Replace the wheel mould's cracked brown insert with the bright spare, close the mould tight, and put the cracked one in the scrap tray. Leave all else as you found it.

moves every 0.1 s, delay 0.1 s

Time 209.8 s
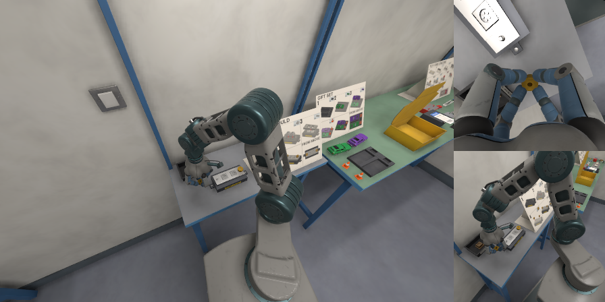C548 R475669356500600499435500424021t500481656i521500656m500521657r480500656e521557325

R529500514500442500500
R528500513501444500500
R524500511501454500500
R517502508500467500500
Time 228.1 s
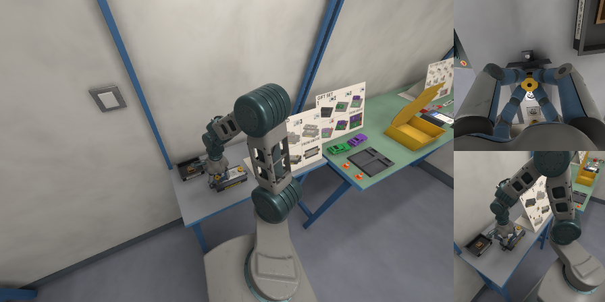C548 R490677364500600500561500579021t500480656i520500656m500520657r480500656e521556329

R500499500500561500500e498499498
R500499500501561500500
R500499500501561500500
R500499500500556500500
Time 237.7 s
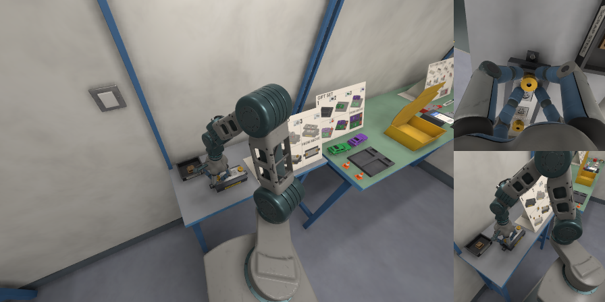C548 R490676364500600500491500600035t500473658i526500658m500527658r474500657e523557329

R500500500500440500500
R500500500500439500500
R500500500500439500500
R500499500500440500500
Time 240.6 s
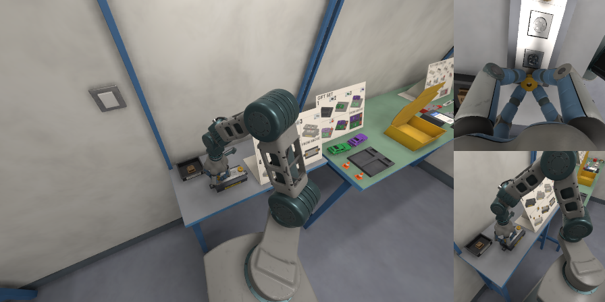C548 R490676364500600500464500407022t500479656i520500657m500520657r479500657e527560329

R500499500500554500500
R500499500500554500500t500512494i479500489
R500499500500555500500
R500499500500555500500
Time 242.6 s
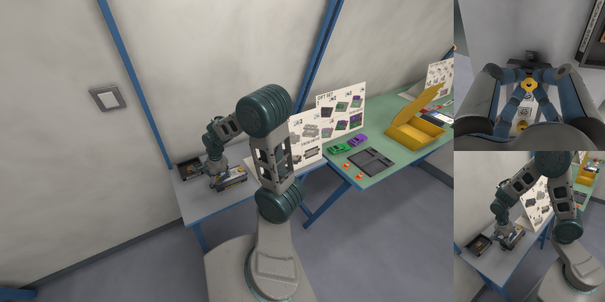C548 R490677364500600500525500597022t500479657i520500657m500520657r479500657e523557329

R500499500500532500500
R500498500500536500500t500516491i473500484m500474484r526500484
R500498500500536500500t500518490i470500481m500471482r529500482
R500498500500536501500t500521488i467500478m500467479r532500479
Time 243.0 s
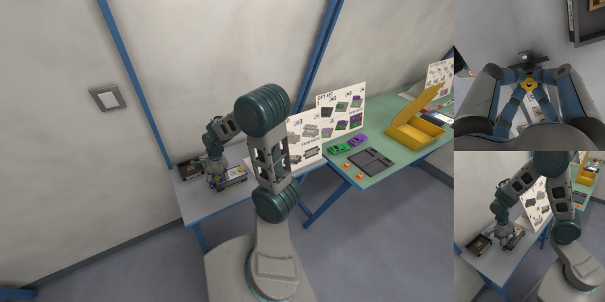C548 R490677364500600500568500573021t500480656i519500657m500520657r480500656e521557329

R500498500500536501500t500522487i466500476m500466477r534500477
R500498499500536500500
R500498499500536500500
R500498500500536500500t500519489i469500480m500469480r531500480
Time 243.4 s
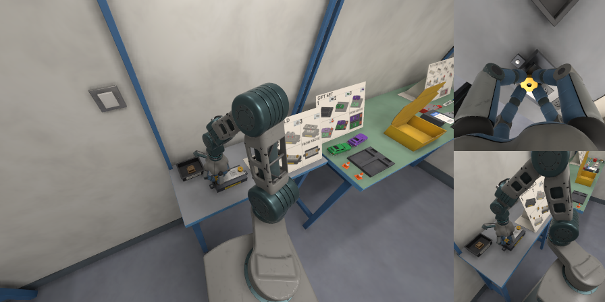C548 R490677364500600500596500528020t500480656i519500657m500520657r480500656e520556328

R500498500500536500500t500520488i467500478m500468478r532500479
R500498499500536500500t500521488i466500477m500466477r533500478
R500498499500536500500t500517491i472500483m500473483r527500484e500499497
R500498500500536500500
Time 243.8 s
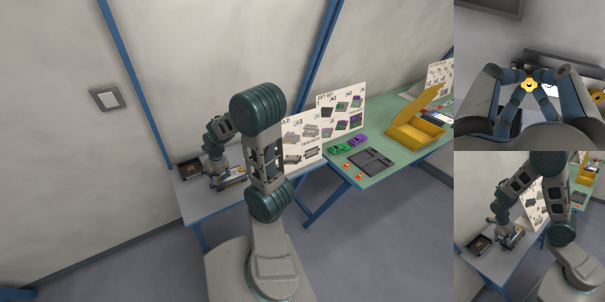C548 R490677364500600500597500476020t500480656i519500657m500520657r480500656e519555328

R500498500500531500500t500519489i469500479m500469480r530500480
R500498500500522500500t500521487i466500476m500466477r534500477
R500500500500491500500t500521488i466500477
hold
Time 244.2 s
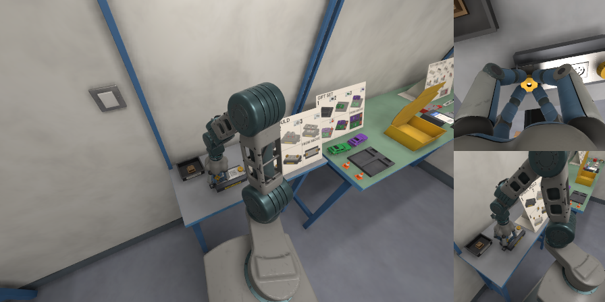C548 R490677364500600500590500456020t500480656i519500656m500520657r480500656e518555328

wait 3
Rt500512494i480500489m500480489r520500489
Rt500501499i498500499m500498499r502500499
Rt500498500i502500500m500502500r498500500
Rt500496500i504500500m500504500r496500500
Rt500491500i510500500m500510500r491500500
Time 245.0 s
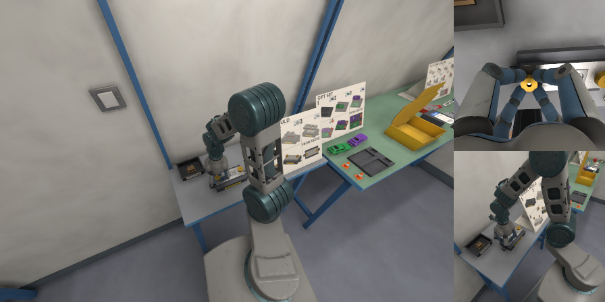C548 R490677364500600500592500461025t500478656i521500657m500522657r478500657e518555328

Rt500478501i523500500m500522500r479500500
Rt500483501i519500500m500518500r482500500
Rt500489501i512500500m500512500r488500500
hold
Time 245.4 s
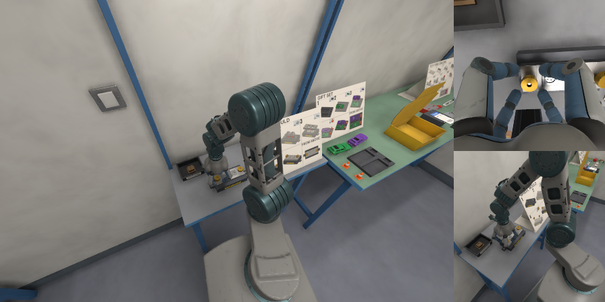C548 R490677364500600500592500462062t500459657i540500657m500540657r460500657e518555328

hold
R500498500
R500494500
R500487499
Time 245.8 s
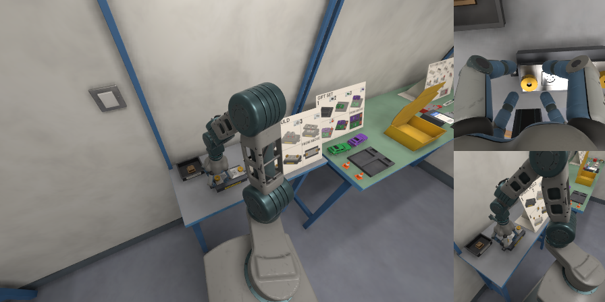C548 R490676364500600500592500462065t500458657i542500657m500542657r458500657e519555327

R499478499501499500500
R497471497502493501500
R494466493505484503500
R489463487509472504500
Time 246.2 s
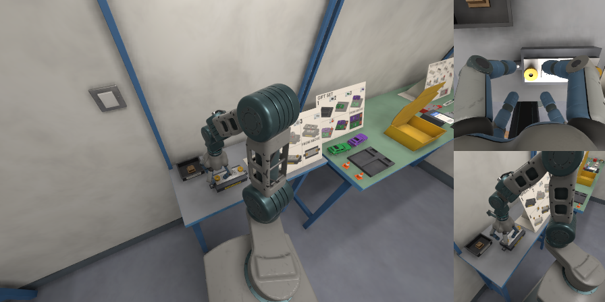C548 R489664362497600504596504472065t500458657i542500657m500542657r458500657e526552318

R484462481515460503500
R482463479517456502500e543501466
R484465481516460501500e544503482
R489471487512471500500e535503494
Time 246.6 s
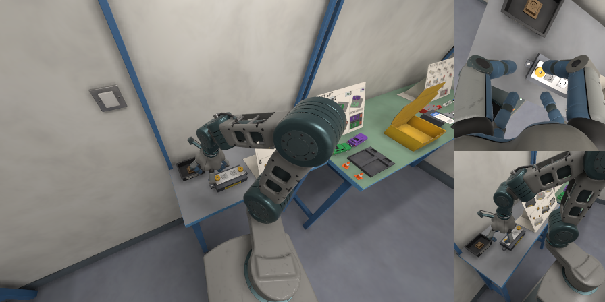C548 R482648355486596522595507532065t500458657i542500657m500542657r458500657e543552304

R493480493507484499500e520502499
R496489497503493499500e509501500
R498495499
hold
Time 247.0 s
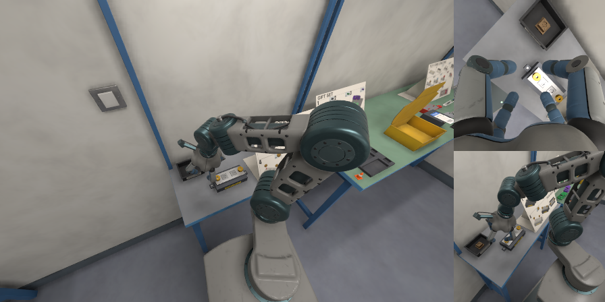C548 R480642353483595526588503547065t500458657i542500657m500542657r458500657e549552304

hold
hold
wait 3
R500501501
hold
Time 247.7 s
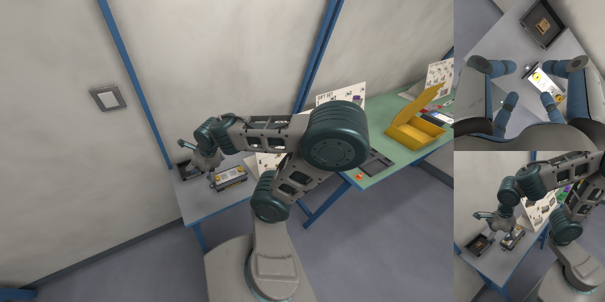C548 R480642353483595526588503547065t500458657i542500657m500542657r458500657e549552304

hold
hold
hold
hold
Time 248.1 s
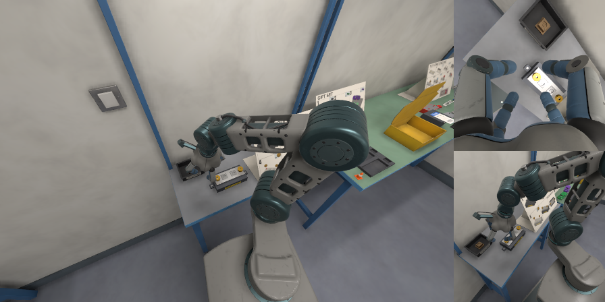C548 R480642353483595526588503547065t500458657i542500657m500542657r458500657e549552304

hold
hold
hold
hold
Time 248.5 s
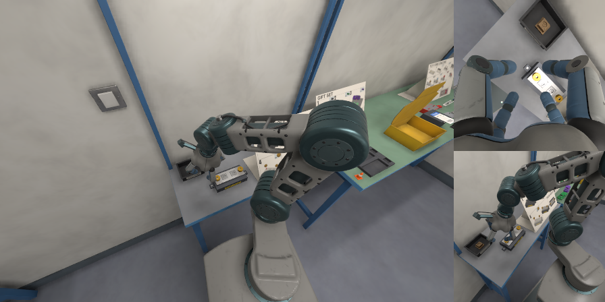C548 R480642353483595526588503546065t500458657i542500657m500542657r458500657e549552304

done
